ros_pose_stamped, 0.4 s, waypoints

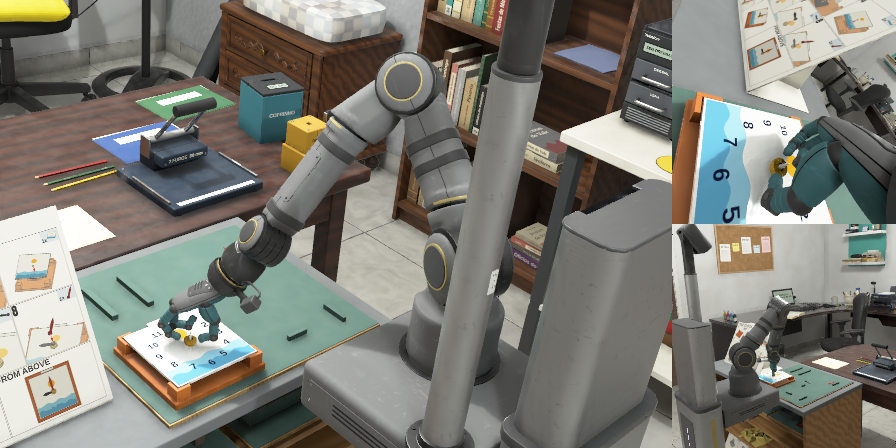R 394 221 48, 0 0 -100, 70 71 0, 15, tips 14 20 91, 14 59 92, 5 37 62. Base. Camera -593 960 974, 60 -63 -49, -68 -73 10
pose: {position: {x: 0.3939, y: 0.2213, z: 0.0483}, orientation: {x: -0.378, y: -0.926, z: 0.002, w: 0.001}}
gripper: {position: 0.0153}
thumb: {thumb_x: 0.0137, thumb_y: 0.0199, thumb_z: 0.0908}
index: {index_x: 0.0142, index_y: 0.0587, index_z: 0.0917}
middle: {middle_x: 0.0052, middle_y: 0.0367, middle_z: 0.0620}
base: {forward: 0.0000, left: 0.0000, turn_left: 0.000}

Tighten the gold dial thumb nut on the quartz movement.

pose: {position: {x: 0.3949, y: 0.2219, z: 0.0479}, orientation: {x: 0.109, y: -0.994, z: 0.002, w: 0.002}}
gripper: {position: 0.0154}
thumb: {thumb_x: 0.0137, thumb_y: 0.0200, thumb_z: 0.0908}
index: {index_x: 0.0142, index_y: 0.0588, index_z: 0.0916}
middle: {middle_x: 0.0052, middle_y: 0.0368, middle_z: 0.0619}
